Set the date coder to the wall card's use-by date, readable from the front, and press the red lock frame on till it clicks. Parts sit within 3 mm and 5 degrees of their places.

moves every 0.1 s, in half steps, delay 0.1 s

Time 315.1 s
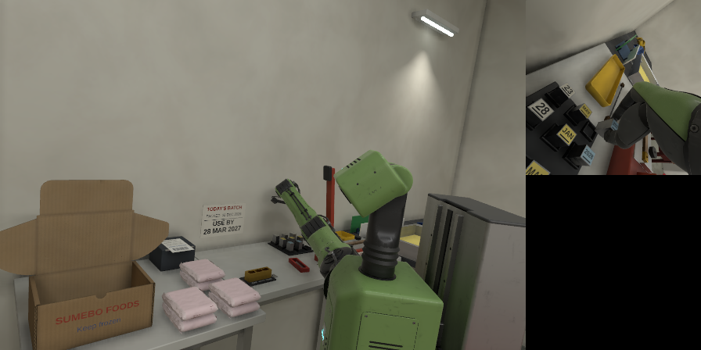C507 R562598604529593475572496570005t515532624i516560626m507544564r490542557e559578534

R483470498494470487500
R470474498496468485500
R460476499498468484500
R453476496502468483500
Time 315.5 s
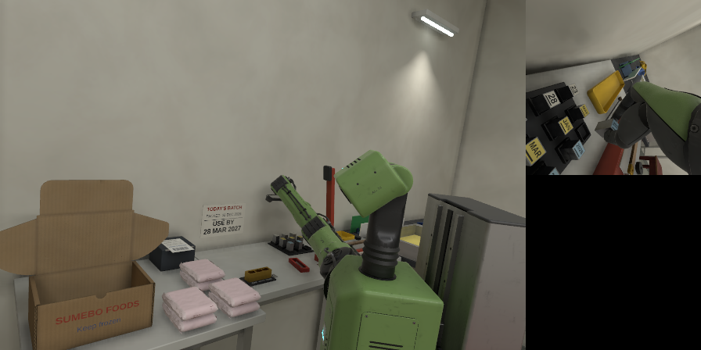C507 R557592604544588481553492584005t515532624i516560626m507544563r490542556e559578534

R443478495507470481500
R433486491512472482500
R424498488516472483500
R419508483520474484500
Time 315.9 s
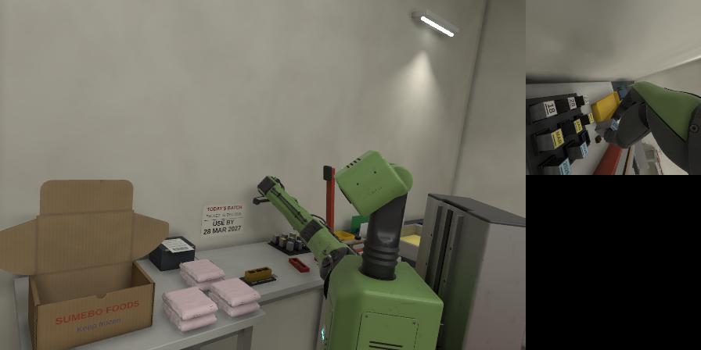C507 R546589604556582496534481592005t515532624i516560626m507544563r490542556e558581534

R414520476521474486500
R417526469522472488500
R418532460520470490500
R421538455517470493500
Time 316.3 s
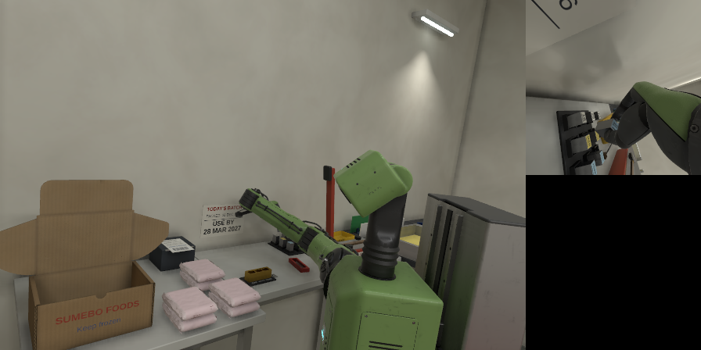C507 R526594598563573525509461592005t515532624i516560626m507544563r490542556e557588534

R433538454511472495500
R449532458505476496500
R464524468504482499500
R475516478502488499500
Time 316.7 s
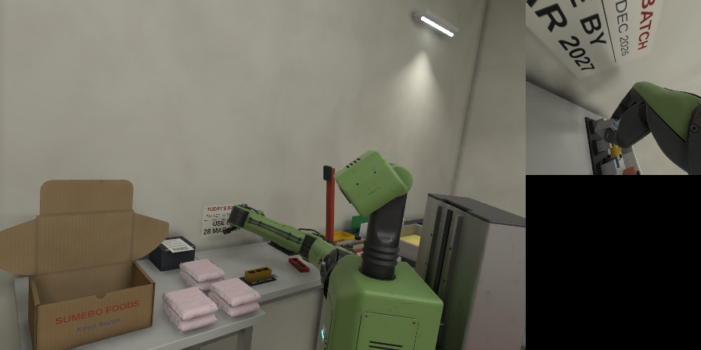C507 R514601590560569540491455589005t515532624i516560626m507544563r490542556e558593533

R486508487500494500500
hold
R500500500
hold
hold
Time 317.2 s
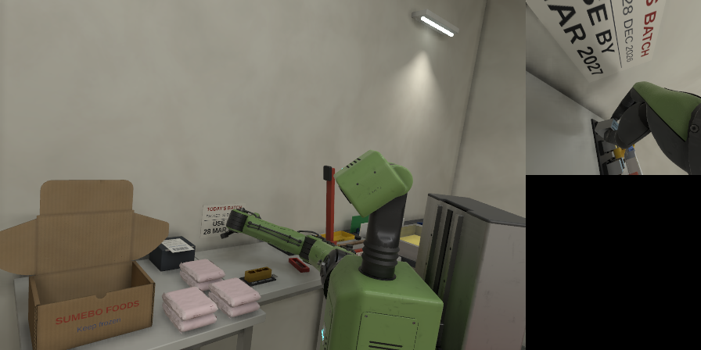C507 R512602588558569542489455589005t515532624i516560626m507544563r490542556e558594533

hold
R500496500
R500492500
R499484498e500486500
R499476498e500476500
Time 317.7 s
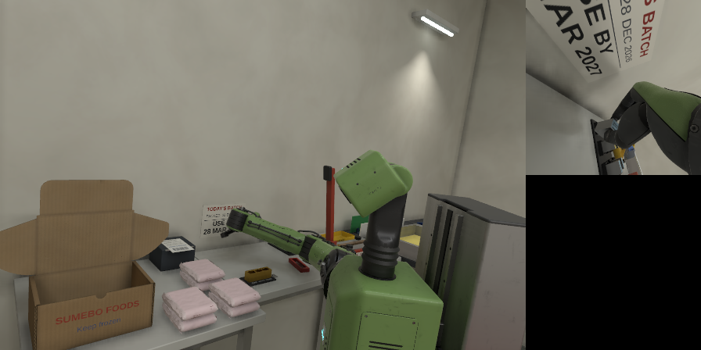C507 R512601588558570542489456589005t515532624i516560626m507544563r490542556e558592533

R499470498e500468500
R500466500e500464500
R500458500e500458500
R500450500e500454500
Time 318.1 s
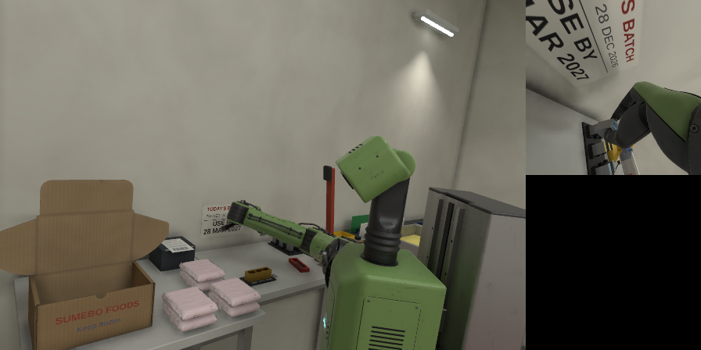C507 R512594588558569542489456589005t515532624i516560626m507544563r490542556e558587533

R499442498e500452500
R499446498e500454500
R500454500e500456500
R500458500e500456500
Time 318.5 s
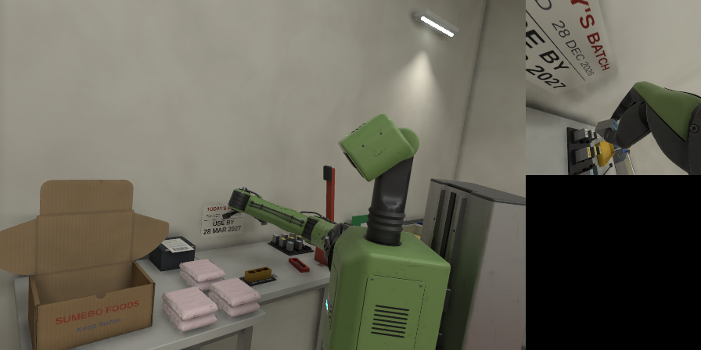C507 R512582588558570542489456589005t515532624i516560626m507544563r490542556e558574533

R500454500e500456500
R499454498e500456500
R499454498e500456500
R500454500e500456500
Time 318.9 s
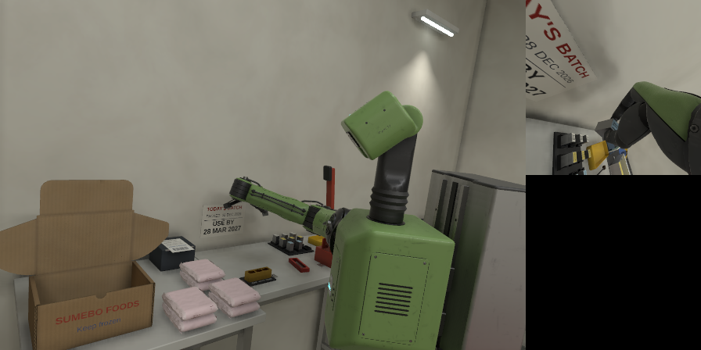C507 R512573588558570542489456589005t515532624i516560626m507544563r490542556e558567533

R500458500e500458500
R498456501e500458500
R498454499e500456500
R499456498e500456500
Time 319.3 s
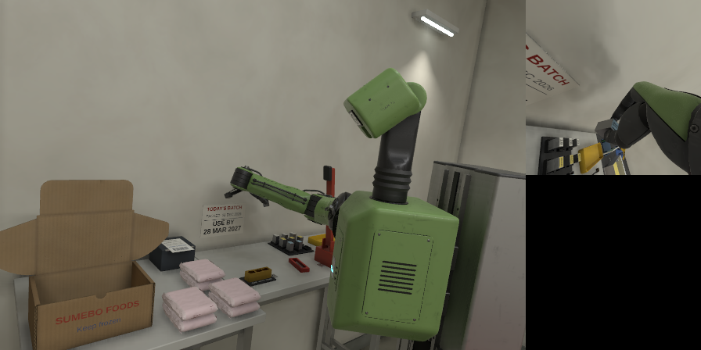C507 R512562588558570542489456589005t515532624i516560626m507544563r490542556e558555533

R500456500e500456500
R500454500e500456500
R500452500e500456500
R499456498e500458500
